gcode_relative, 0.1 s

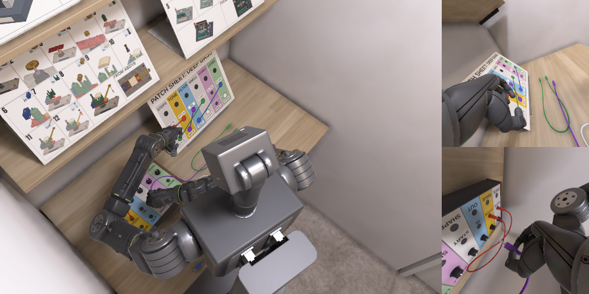R 372 131 976, 85 18 -50, -20 98 1, 1, tips 17 29 90, 16 46 92, 5 37 53, -8 36 47, -18 35 43. L 493 -62 1004, -7 -32 -95, -63 75 -21, 12, tips 14 -22 90, 14 -57 91, 5 -36 62, -9 -34 55, -18 -32 50. Base. Camera -154 258 2187, 39 -32 -86, -56 -83 6

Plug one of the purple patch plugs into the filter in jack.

T1 G91 G1 X2.4 Y9.6 Z-7.1 A0.4 B-1.5 C1.2 S0.0
